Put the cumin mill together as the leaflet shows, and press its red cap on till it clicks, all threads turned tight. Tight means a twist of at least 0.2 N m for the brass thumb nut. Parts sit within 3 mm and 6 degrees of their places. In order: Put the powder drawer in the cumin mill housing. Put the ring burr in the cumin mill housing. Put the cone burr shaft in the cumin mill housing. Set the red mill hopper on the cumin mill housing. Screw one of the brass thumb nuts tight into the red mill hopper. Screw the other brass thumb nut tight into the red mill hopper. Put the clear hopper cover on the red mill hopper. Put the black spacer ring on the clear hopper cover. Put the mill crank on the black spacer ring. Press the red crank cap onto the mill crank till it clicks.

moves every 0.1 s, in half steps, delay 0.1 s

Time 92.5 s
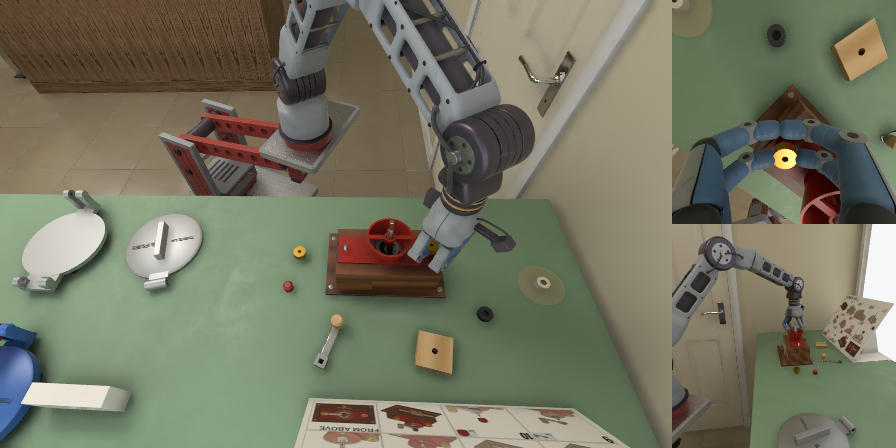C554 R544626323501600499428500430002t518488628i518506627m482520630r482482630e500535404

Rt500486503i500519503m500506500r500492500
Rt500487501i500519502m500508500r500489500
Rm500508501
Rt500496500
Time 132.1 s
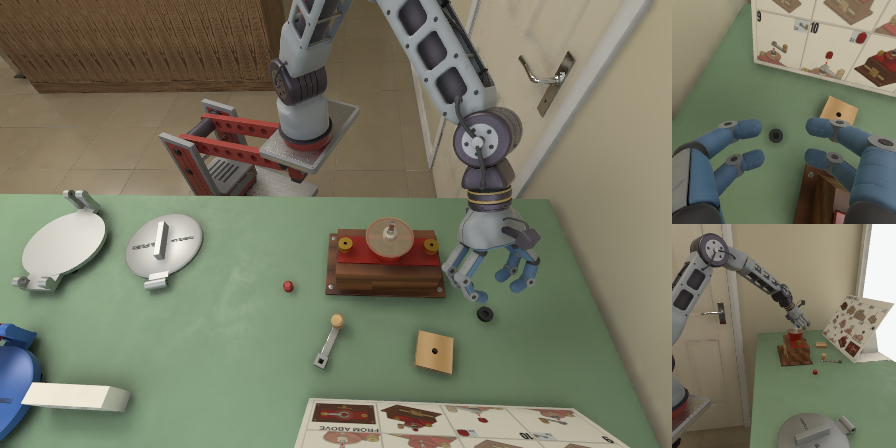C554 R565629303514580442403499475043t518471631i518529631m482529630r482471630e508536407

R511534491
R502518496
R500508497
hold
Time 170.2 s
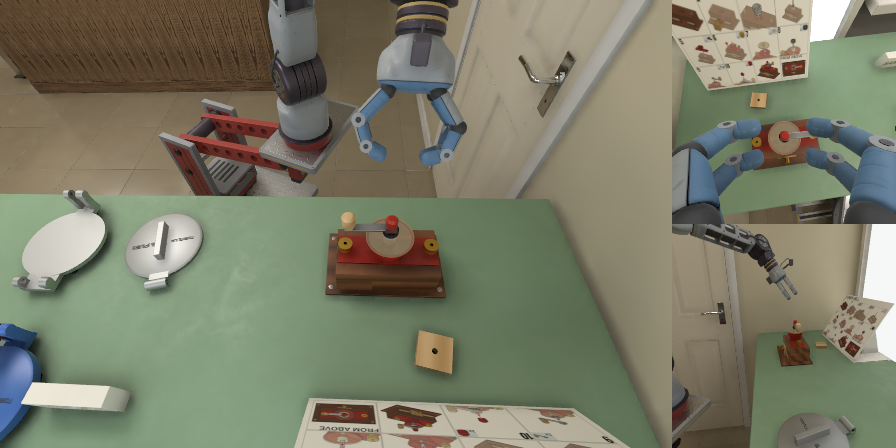C554 R522576330491581443401500515044t518470630i518530631m482530630r482470630e479513447

done
